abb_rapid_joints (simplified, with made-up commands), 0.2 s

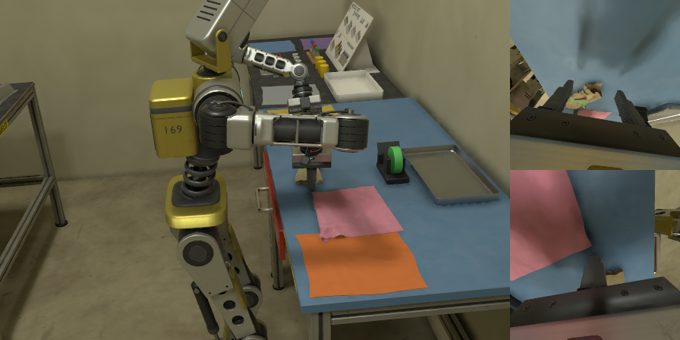R joints 85 9 -107 111 77 -69 21, 302 44 897, 1 11 -99, -99 12 0, 0. L joints 72 91 -91 110 116 -61 -85, 341 337 941, 6 -52 -85, 100 0 7, 77. Torso joints 460. Base. Camera 67 -1479 1713, 4 90 -44, 100 -7 -6
T_ROB_R: MoveAbsJ [85.4,9.4,-107.4,110.6,76.9,-69.0,21.2], v10, fine, tool0;
T_ROB_R: g_MoveTo 0.0;
T_ROB_L: MoveAbsJ [71.8,90.8,-90.6,109.8,116.2,-61.2,-84.7], v10, fine, tool0;
T_ROB_L: g_MoveTo 76.7;
Set_torso [460.2];
Set_base [0.0,0.0,0.0];

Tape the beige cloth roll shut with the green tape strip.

T_ROB_R: MoveAbsJ [84.9,7.5,-107.0,108.6,77.2,-69.2,21.1], v60, fine, tool0;
